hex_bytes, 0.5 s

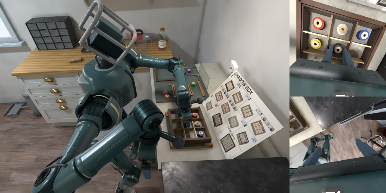R -7 524 285, 0 100 1, -17 1 -99, 110. L 203 768 623, 21 98 1, 3 0 -100, 29. Base. Camera 834, -3 67 74, 100 5 0

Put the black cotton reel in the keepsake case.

8008008008008008000007E47FB878800800800FFF800800800
